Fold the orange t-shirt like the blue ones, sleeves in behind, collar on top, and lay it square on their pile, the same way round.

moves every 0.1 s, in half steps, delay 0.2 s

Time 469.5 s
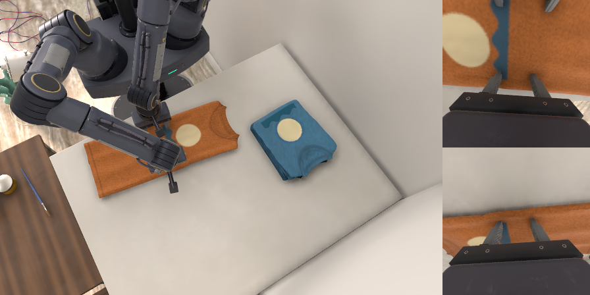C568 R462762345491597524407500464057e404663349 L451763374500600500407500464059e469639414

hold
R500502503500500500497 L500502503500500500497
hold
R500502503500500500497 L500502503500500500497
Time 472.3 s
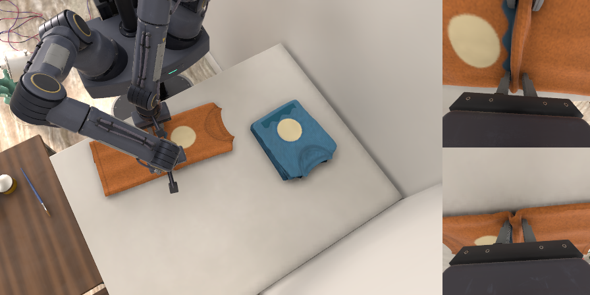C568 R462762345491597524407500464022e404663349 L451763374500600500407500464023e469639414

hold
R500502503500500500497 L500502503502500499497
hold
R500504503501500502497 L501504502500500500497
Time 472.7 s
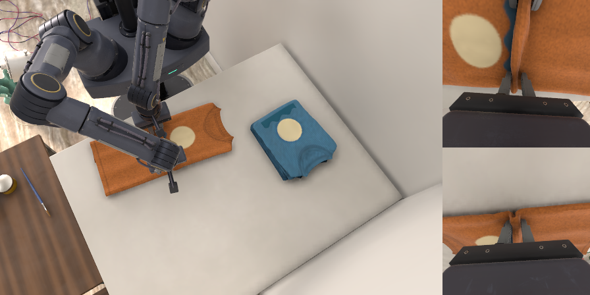C568 R462762345491597524407500464018e404663349 L451763374500600499407500464018e469638414

hold
R498502501500500500497 L501502504500500500497
hold
R498504501500500500497 L500502503500500500497
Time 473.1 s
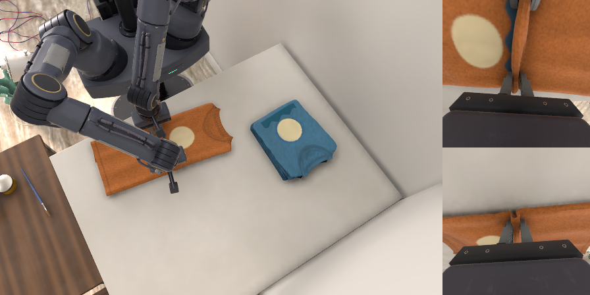C568 R462762345491597524407500464015e404663349 L451763374500600500407500464015e469639414

hold
R500504503498500501497 L501504504500500500497
hold
R500502503500500500497 L502502503500500500497
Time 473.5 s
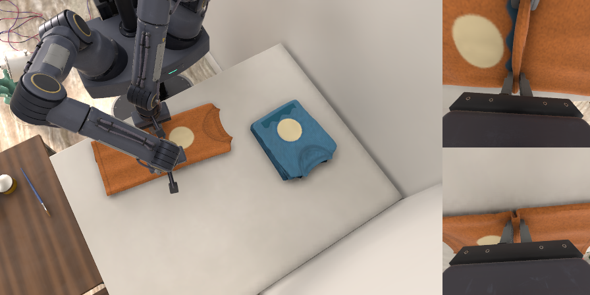C568 R462762345491597524407500464013e404663349 L451763374500600500407500464012e469639414

hold
R498504501500500500497
L500504503502500499497
hold
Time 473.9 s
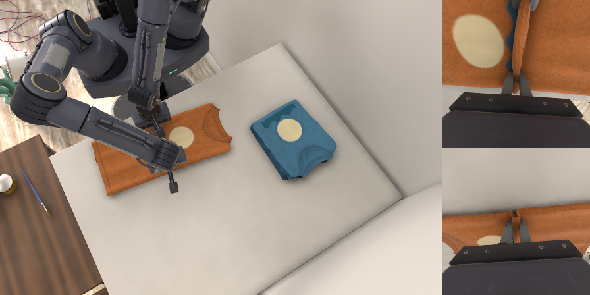C568 R462762345491597524407500464012e404663349 L451763374500600499407500464012e469638414

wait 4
R498504501500500500494 L501504504500500500494
R498502501500500500494 L501502504500500500494
R500498503498500501494 L501498504500500500494
R500492503 L501492504
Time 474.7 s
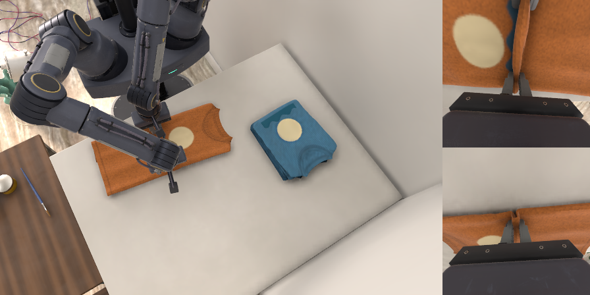C568 R462762345491597524407501464012e404663349 L451763374500600500407500463011e469639414

R500484503 L501484504
R500474503 L500476503
R500466503 L500468503
R500462503 L501464502
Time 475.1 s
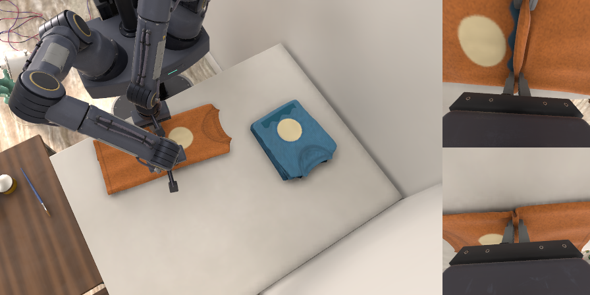C568 R462760345491597524407500464008e404662350 L451760374500600500407500463008e470637415

R500456503e489488506 L501456502
R501452502e488486507 L500452503
R501450502 L500450503
R500452503 L500452503
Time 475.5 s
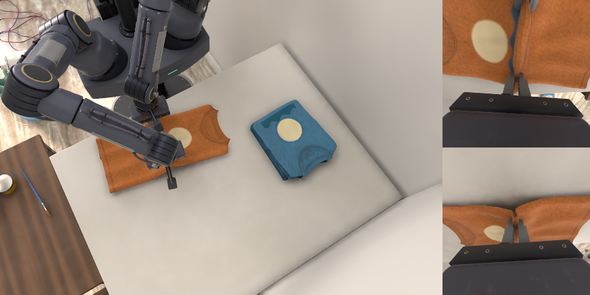C568 R462752346491597523407500463008e402658351 L451752374500600500407500464008e472634419

R500454503 L500454503
R501454502 L500456503
R501454502 L501456502
R501454502 L500456500
